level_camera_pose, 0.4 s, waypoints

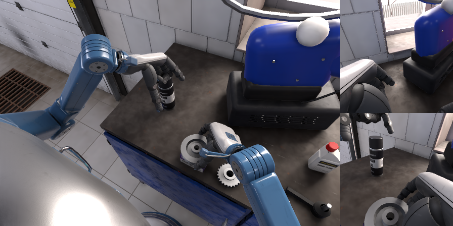R 50 718 349, -46 88 9, 19 0 98, 82, tips 21 -3 177, 21 136 178, 9 64 89, -14 60 80, -31 59 72. L -46 554 495, 41 88 -24, -52 1 -86, 94, tips 21 12 176, 21 -144 178, 9 -62 105, -14 -57 94, -30 -55 85. Camera 1673, -7 81 58, 100 9 0
R513680337454588509519500598082t500500500i500500500m500500500r500500500l500500500 L489639374541588476448501414094t500500500i500500500m500500500r500500500l500500500

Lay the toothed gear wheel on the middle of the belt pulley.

R521674333454588510520500598088t500495499i500505500m500498515r500497509l501496511 L489639374541588476449501414094l500499499
